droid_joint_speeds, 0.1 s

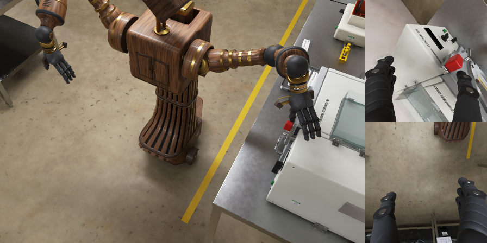R joints -3 147 115 -37 66 105, 435 -370 1060, 0 0 -100, 0 100 0, 126, tips 0 -75 145, 23 74 147, 0 74 147, -23 74 147. L joints 29 116 74 -92 98 -162, 344 772 1271, 31 44 -85, -65 -55 -52, 126, tips 0 76 145, 23 -74 147, 0 -74 147, -23 -74 147. Torso joints 598. Camera 1211 707 2291, -53 -26 -81, -47 88 2

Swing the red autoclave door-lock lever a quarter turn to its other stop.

[-0.01, 0.00, -0.01, 0.00, 0.00, -0.01, 0.00, 0.000, 0.000, 0.000, 0.000, 0.000, 0.000, 0.000, 0.000, 0.000, 0.000, 0.000, 0.000, -0.21, 0.09, -0.06, 0.15, -0.15, 0.04, 0.00, 0.000, 0.000, 0.000, 0.000, 0.000, 0.000, 0.000, 0.000, 0.000, 0.000, 0.000, 0.000, 0.000]
